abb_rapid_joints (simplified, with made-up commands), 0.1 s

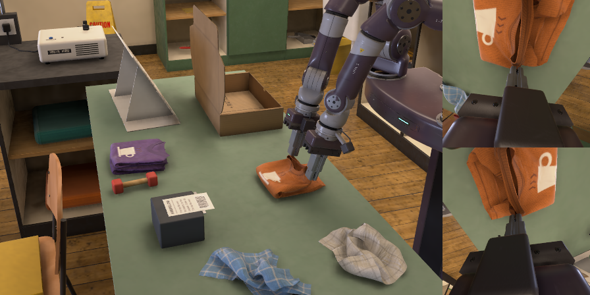R joints -20 8 58 93 -32 6 -38, 410 -73 65, 26 4 -96, 97 -1 26, 2. L joints -22 9 59 91 -31 7 -38, 412 66 63, 26 -3 -97, -97 0 -26, 3. Torso joints 732. Base. Camera 985 1223 815, -23 -85 -47, -96 27 -1
T_ROB_R: MoveAbsJ [-20.4,8.5,58.2,93.0,-32.2,6.2,-37.9], v10, fine, tool0;
T_ROB_R: g_MoveTo 1.6;
T_ROB_L: MoveAbsJ [-21.5,9.3,58.7,91.1,-31.2,7.2,-38.1], v10, fine, tool0;
T_ROB_L: g_MoveTo 2.7;
Set_torso [732.1];
Set_base [0.0,0.0,0.0];

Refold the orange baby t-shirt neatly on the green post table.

T_ROB_R: MoveAbsJ [-21.0,8.8,60.5,91.1,-33.0,6.8,-36.7], v100, fine, tool0;
T_ROB_R: g_MoveTo 1.0;
T_ROB_L: MoveAbsJ [-22.1,9.5,61.4,88.2,-32.6,8.4,-35.9], v150, fine, tool0;
T_ROB_L: g_MoveTo 1.6;
Set_base [0.2,0.0,0.0];
